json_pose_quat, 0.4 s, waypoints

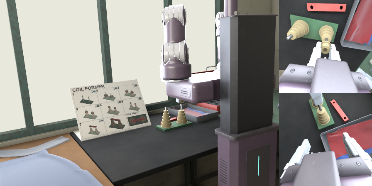R 338 -165 148, 6 68 -73, 99 -11 -2, 93. L 347 -17 149, 0 0 -100, 8 -100 0, 25. Base. Camera -832 747 460, 90 -39 -18, -41 -91 -7
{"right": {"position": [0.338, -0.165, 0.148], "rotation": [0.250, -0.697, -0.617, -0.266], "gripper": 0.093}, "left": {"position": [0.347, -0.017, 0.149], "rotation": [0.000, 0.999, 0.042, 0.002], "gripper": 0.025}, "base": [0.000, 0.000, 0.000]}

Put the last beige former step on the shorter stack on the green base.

{"left": {"position": [0.347, -0.022, 0.147], "rotation": [0.004, 0.999, 0.042, 0.002], "gripper": 0.001}}
